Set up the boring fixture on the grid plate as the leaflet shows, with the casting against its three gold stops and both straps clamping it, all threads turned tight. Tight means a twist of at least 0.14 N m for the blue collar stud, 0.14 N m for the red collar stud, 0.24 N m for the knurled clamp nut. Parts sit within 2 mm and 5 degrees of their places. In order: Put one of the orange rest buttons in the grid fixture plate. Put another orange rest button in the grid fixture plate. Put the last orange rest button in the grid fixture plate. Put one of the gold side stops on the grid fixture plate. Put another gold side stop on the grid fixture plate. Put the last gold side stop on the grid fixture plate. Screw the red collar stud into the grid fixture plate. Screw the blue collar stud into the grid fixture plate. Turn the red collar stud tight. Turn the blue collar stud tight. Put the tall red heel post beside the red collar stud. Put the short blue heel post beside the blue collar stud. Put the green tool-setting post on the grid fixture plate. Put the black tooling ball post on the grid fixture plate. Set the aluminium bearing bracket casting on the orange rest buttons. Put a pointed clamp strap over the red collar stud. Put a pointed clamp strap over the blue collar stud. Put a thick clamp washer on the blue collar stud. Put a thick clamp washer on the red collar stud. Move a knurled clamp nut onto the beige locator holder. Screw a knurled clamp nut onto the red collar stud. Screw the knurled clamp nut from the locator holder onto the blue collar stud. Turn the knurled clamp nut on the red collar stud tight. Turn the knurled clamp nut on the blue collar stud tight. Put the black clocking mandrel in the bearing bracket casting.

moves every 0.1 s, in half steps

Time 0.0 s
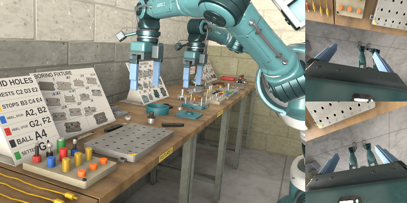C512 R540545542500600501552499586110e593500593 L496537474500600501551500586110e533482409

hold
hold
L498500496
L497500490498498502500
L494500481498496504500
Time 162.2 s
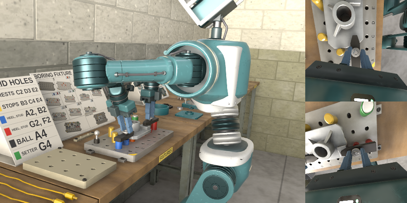C512 R502589579500600501545499589027e528535649 L480591535522594525575500434027e461526447

R500514500 L500514500
R500506500
hold
hold
R500500500500500500511 L500500500500502500511
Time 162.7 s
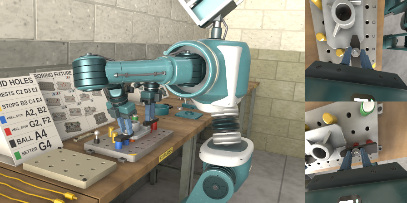C512 R502590579500600501545499589027e528536649 L480592535522594525575500434027e461527447

hold
hold
hold
R500498500 L500498500
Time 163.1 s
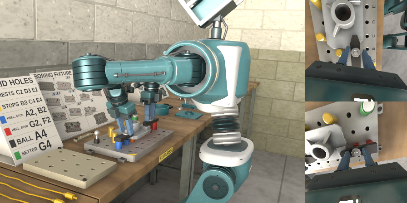C512 R502590579500600501545499589038e528536649 L480592535522594525574500433038e461527447

R500486500 L498486500502498504500
R500468500498504502500 L496466502503494510500
R498436502489518507500 L492434503505486525500
R494416513479534512500 L477408506508478541500
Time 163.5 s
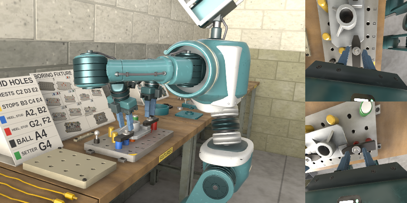C512 R502584579498600498549503587038e529533650 L479585535513595528577508437038e461524446

R488430553474544515500 L436416511510472555500
R482460593472548519540 L393442518509470561540e495470511
R477482618473550523540 L364464525507468561540e485480529
R476490624475550525540 L356474526505468561540
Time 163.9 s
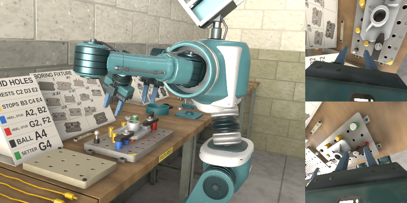C512 R499573595481596482573526563049e554532664 L460571539468589532578544455053e461518448

R474492626479550526540 L357478523505470563540
R474492628481550528540 L355478520503470565539
R474490630485550531533 L357480519501468564500e471512563
R476490630488550533500 L363484519501470561500e472510567
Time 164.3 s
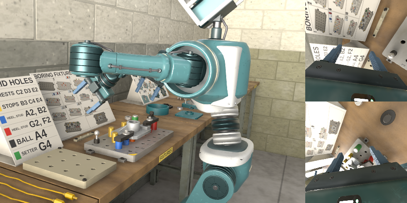C512 R494571621455587480582549530085e584531667 L431566543427564523558576473089e455519458

R475488632490552533500 L381498517499478544500
R477488634494552534500 L402514513499488524500
R477490636496550534500 L431524508
R477488636500550536500 L455522505
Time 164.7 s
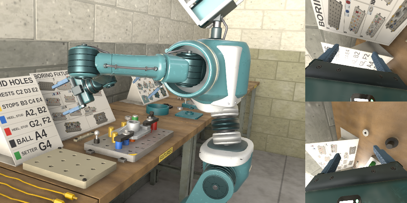C512 R489569646434575494575566502100e600528664 L411566546413547514544587479101e452522466

R479486639504550537500 L478514502
R481488635506550533500
R473496620507542527500
R463506597506532521500
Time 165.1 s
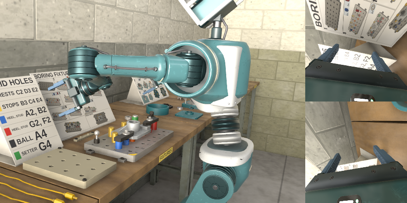C512 R485567677420555525551584480100e603528664 L407568547413547515543587478101e452523466

R463514562505518513500
R468516531 L500502500
R481508508
R492504501
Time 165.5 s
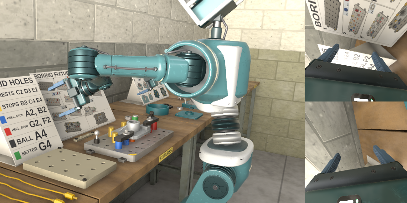C512 R479569686419550532545587478100e597532665 L407568547413547514544587478101e452523466

R498500500500502500500
hold
hold
L486508502
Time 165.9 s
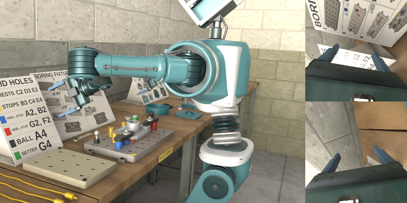C512 R478569686420550533544587478100e596532665 L407568547413547514544587478101e452523466

L471516505
L459524508
L453526509
L449528508500500502500
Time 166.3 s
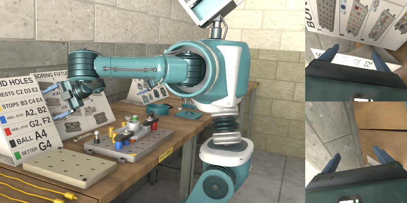C512 R478569685420550533544587478100e596532665 L400573548413547514544587478101e452525468

L449528508e496510518
L453526509e496508520
L461520510e496506520
L480516516502506498500
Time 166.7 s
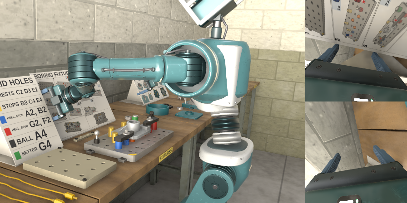C512 R478570685420550533544587478100e596532665 L390578550413547514543588478101e451527473

L501504524506510497500
L514500534509516495500
L523500547511520495500
L525500551511522495500
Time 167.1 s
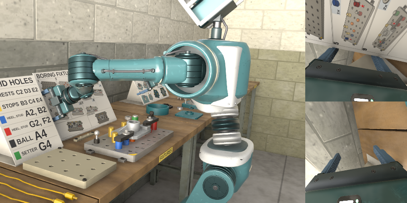C512 R478569685420550533544587478100e596532665 L391579557416548526543587478101e451528473

L526500553511522495500
L524500553508516497500
L526500557506512497500e494498534
Re500490502 L528500559
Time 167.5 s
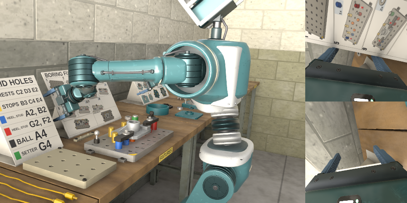C512 R478569685420550533544587478100e596532665 L397579568421548539543588478101e450529476

L530500558
L530500558500502500500
L530500560502504500500
L530500560
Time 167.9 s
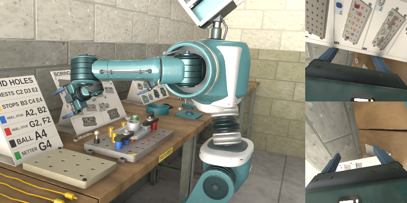C512 R478569686420550533544587478100e596531665 L403579580422548541543588478101e450530486

L530500558
L525500549500502500500
L518500536
L511498511
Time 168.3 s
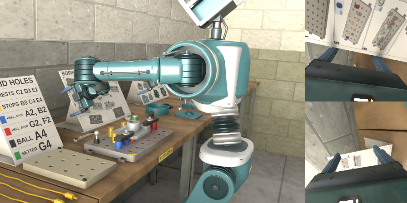C512 R478570686420550533544587478100e596531665 L408579590423548542543588478101e450532495

L509494489
L513484471e497484474
L520478464e496476461
L522480468
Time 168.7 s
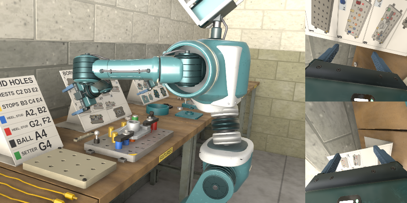C512 R478569685420550533544587478100e596531665 L411576586423548542543588478101e450529491

L516490480
L507494491
hold
hold
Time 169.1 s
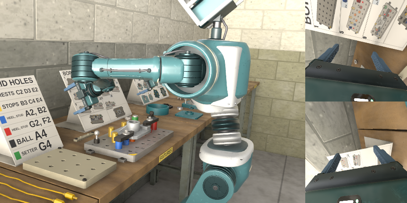C512 R478569685420550533544587478100e596531665 L413574583423548542543588478101e449528488

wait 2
L500498500
R500498500e504514498 Le500506496
Re504520500 Le498512496
Re504526500 Le500514496
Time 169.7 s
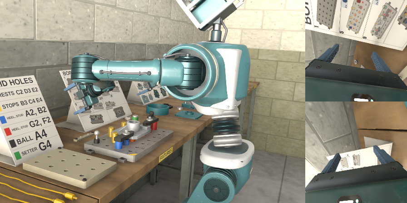C512 R478570685420550533544587478100e597533665 L413575583423548542543588478101e449529488

Re504528500 L498498500e500514496
Re504530498 Le501516494
Re502532500 Le500518496
Re502534500 Le500518496
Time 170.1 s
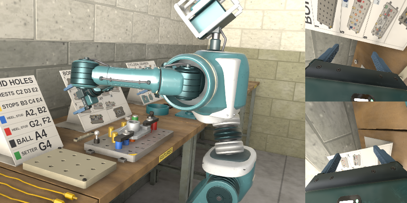C512 R478569685420550533545587478100e597539665 L413574583423548542543588478101e449532487

Re502536500 Le500520496
Re502534500 Le500518496
Re500528500 L498500500e502516498
Re500528500 Le502516498
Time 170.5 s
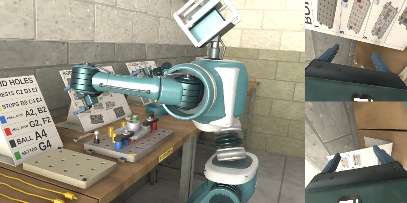C512 R478569685420550533545587477100e597546665 L413574583423548542543588478101e450536486

R500500500e500528500 L498502500e502516498
Re500524500 Le502512498
R500500500
hold
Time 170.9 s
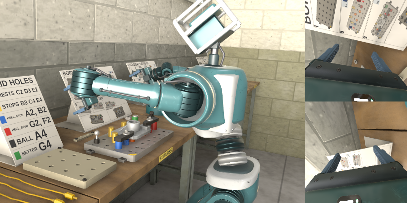C512 R478569685420550533545587477100e597551665 L413574583423548542543588478101e450539486

hold
hold
hold
hold
L497506494485504494460
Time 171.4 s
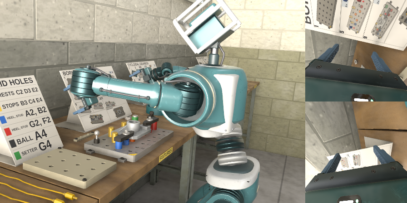C512 R478570685420550533544587477100e597550665 L413575583423549542543587477101e450539486

L489512487469508491460
L486512482459512489460
L486514478453512491465
L485514476451512493500
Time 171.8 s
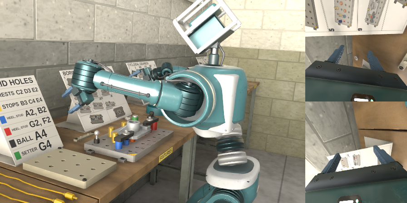C512 R478570685420550533544587478100e597550665 L410577579430565529546573449067e451534487

L483514476450512497500
L483512476452512499500
L483510476451512503500
L480508478449512504500
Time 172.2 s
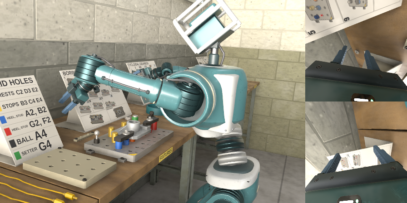C512 R478570685420550533544587478100e597550665 L406580574432572511540550423054e452530493

L480508478449512508500
L480508478453512511500
L478508478452512513500
L476506479454512517500e510490537
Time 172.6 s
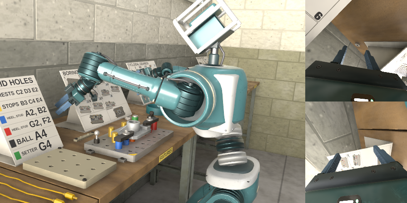C512 R478570685420550533544587478100e597550665 L402581569426567492530522407054e453528500

L476506483456512519500
L475506485462510518500
L472510483470508515500
L462522482483504510500
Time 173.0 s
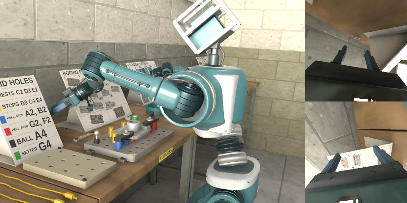C512 R478570685420550533544587477100e597551665 L396583566418554482522501403054e455528506

L450532482
L441538484
L439540485
L441538487
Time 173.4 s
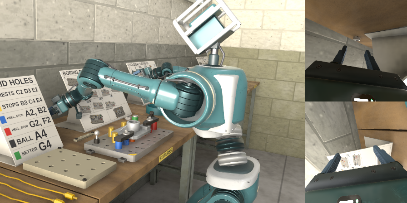C512 R478570685420550533544587478100e597551665 L384591563417553481523500403054e453534507

L447536488
L451532487
L453530487
L461524488
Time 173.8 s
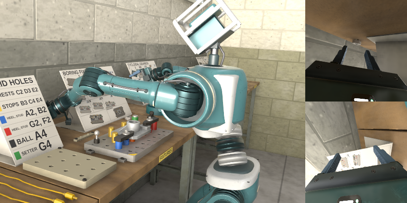C512 R478570685420550533544587478100e597551665 L373597560417553481523500403054e453541509

L469520491
L483510494
hold
hold
hold
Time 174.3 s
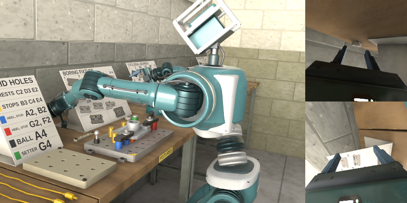C512 R478570685420550533544587477100e597551665 L370599559417553481522500403054e453544509

hold
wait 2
L490506499
L480512496
L471520493
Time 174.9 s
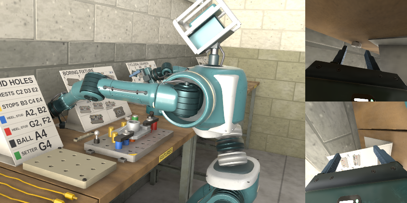C512 R478570685420550533544587477100e597551665 L368600558417553481522501403054e453546510

L467522492
L467522492
L471518493500502500500
L476514495
